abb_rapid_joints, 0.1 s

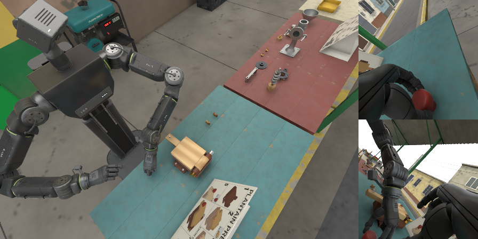R joints 7 64 -24 124 119 -24 -61, 430 -137 175, 31 59 -74, 35 65 67, 37, tips 13 5 105, 13 73 106, 5 37 62, -8 34 56, -18 33 50. L joints 74 28 -102 101 55 -39 27, 468 -24 33, 0 0 -100, -50 87 0, 31, tips 12 -18 105, 20 -61 106, 5 -61 106, -9 -34 55, -18 -33 50. Torso joints 779. Base. Camera 833 -83 923, -42 34 -84, 74 67 -9
T_ROB_R: MoveAbsJ [6.7,64.3,-24.3,124.3,118.8,-24.4,-60.7], vmax, fine, tool0;
T_ROB_R: g_MoveTo 37.3;
T_ROB_R: Set_thumb [12.9,5.0,104.5];
T_ROB_R: Set_index [12.8,73.1,105.5];
T_ROB_R: Set_middle [5.4,36.7,62.2];
T_ROB_R: Set_ring [-8.4,33.9,55.7];
T_ROB_R: Set_little [-18.2,32.8,50.1];
T_ROB_L: MoveAbsJ [73.6,28.2,-102.4,101.1,54.7,-39.1,26.9], vmax, fine, tool0;
T_ROB_L: g_MoveTo 30.9;
T_ROB_L: Set_thumb [12.5,-17.6,104.6];
T_ROB_L: Set_index [20.2,-61.0,105.5];
T_ROB_L: Set_middle [4.9,-61.2,105.5];
T_ROB_L: Set_ring [-8.7,-34.1,55.3];
T_ROB_L: Set_little [-18.3,-32.5,50.1];
Set_torso [778.6];
Set_base [0.0,0.0,0.0];

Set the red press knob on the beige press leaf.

T_ROB_R: g_MoveTo 37.0;
T_ROB_R: Set_thumb [12.8,5.8,104.5];
T_ROB_R: Set_index [12.8,73.3,105.5];
T_ROB_R: Set_middle [5.4,36.7,62.3];
T_ROB_R: Set_ring [-8.5,34.0,55.7];
T_ROB_R: Set_little [-18.1,32.9,50.1];
T_ROB_L: MoveAbsJ [73.6,28.3,-102.4,101.3,54.7,-39.2,26.9], vmax, fine, tool0;
T_ROB_L: g_MoveTo 13.5;
T_ROB_L: Set_thumb [13.9,-34.9,99.5];
T_ROB_L: Set_index [19.1,-54.3,103.4];
T_ROB_L: Set_middle [4.9,-54.5,102.5];
T_ROB_L: Set_ring [-8.7,-34.1,53.3];
T_ROB_L: Set_little [-17.3,-33.5,48.1];
Set_base [0.1,0.1,0.0];
